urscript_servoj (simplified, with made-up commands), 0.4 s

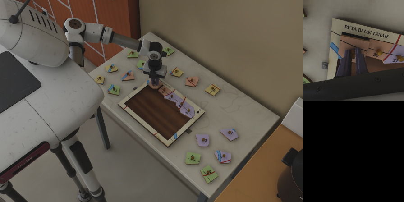R joints -61 100 106 115 88 71 -78, 682 51 44, 1 0 -100, 44 -90 0, 11. Torso joints 632. Base. Camera -13 -636 1223, 41 42 -81, 71 -71 -1
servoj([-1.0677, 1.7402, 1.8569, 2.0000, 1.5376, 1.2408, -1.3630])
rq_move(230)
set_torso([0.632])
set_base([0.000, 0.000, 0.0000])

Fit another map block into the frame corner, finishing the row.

servoj([-1.0663, 1.7372, 1.8615, 1.9993, 1.5435, 1.2373, -1.3630])
rq_move(254)
